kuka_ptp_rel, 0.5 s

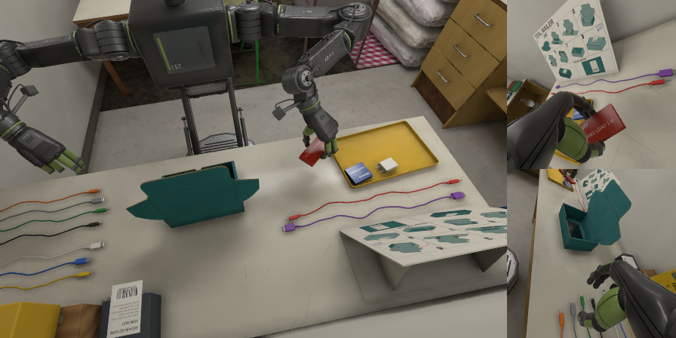R joints 134 90 -122 108 -66 71 144, 389 -373 171, 0 0 -100, 60 80 -1, 49, tips 15 15 125, 24 79 125, 6 79 126, -10 40 66, -22 39 59. L joints 100 70 -100 123 56 -89 93, 450 343 119, 0 0 -100, -78 -63 0, 45, tips 15 -17 124, 23 -76 126, 7 -76 125, -10 -43 56, -22 -42 51. Torso joints 350. Base. Camera 870 105 755, -52 5 -85, 17 98 -5

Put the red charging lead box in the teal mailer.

R: PTP_REL {A1 -0.07, A2 0.03, A3 -0.07, A4 0.02, A5 -0.03, A6 -0.11, A7 -0.07}
R: GRIP(50.0)
L: PTP_REL {A1 -2.44, A2 -14.41, A3 2.83, A4 2.09, A5 0.22, A6 0.76, A7 0.13}
L: GRIP(29.9)
